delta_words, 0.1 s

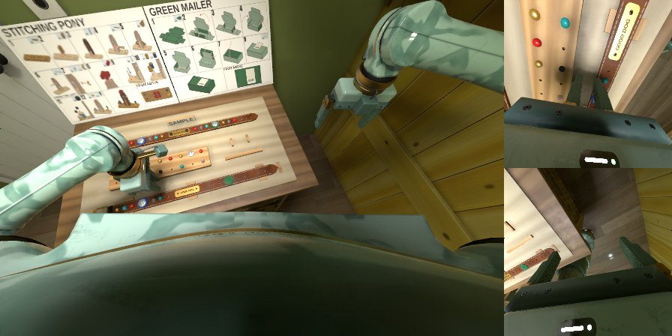R 242 370 298, 0 100 -1, 100 0 -1, 110. L -300 497 167, 0 100 0, 27 0 -96, 22. Base. Camera 1398, 0 91 40, 100 0 0

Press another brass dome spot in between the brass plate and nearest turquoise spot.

R right 0 L left 11 up 1 away 49 tipaway 0 B500500500
